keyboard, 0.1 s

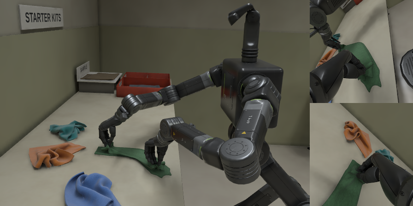R -200 562 1180, -3 100 0, -100 -3 5, 0, tips 16 37 125, 23 50 126, 4 48 126, -13 47 122, -27 49 109. L 35 561 1030, -1 100 3, 49 3 -87, 0, tips 13 -40 125, 21 -46 124, 3 -50 127, -13 -47 122, -28 -49 109. Base. Camera 602, 1 29 96, 100 -4 0

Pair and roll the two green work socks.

R> d1 f1 s1 L> d1 f1
